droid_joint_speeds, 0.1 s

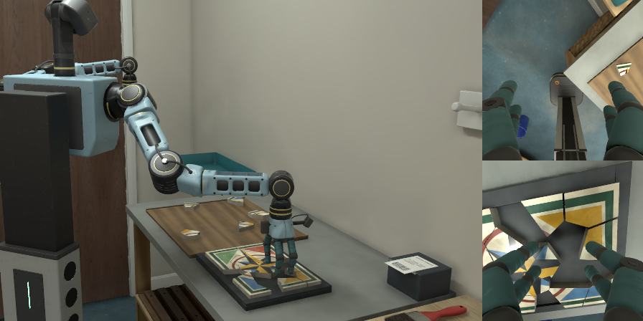R joints -43 33 77 69 -132 90 -109, -7 -710 56, -1 -1 -100, -82 -58 1, 59, tips 19 -38 131, 19 37 131, -19 38 131, -19 -38 131. L joints 99 20 -87 79 -82 98 -30, 511 54 327, 0 0 -100, 0 -100 0, 112, tips 19 66 131, 19 -66 131, -19 -66 131, -19 66 131. Torso joints 830. Base. Camera -1296 -1051 636, 92 33 -22, 34 -94 2

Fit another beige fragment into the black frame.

[0.13, -0.38, -0.40, 1.07, -0.16, 0.31, 0.61, 0.47, 0.000, 0.000, 0.000, 0.000, 0.000, 0.000, 0.000, 0.000, 0.000, 0.000, 0.000, 0.000, 0.00, -0.01, 0.00, -0.01, 0.00, 0.00, 0.00, 0.00, 0.000, 0.000, 0.000, 0.000, 0.000, 0.000, 0.000, 0.000, 0.000, 0.000, 0.000, 0.000, -0.001, 0.000, 0.000, 0.00]
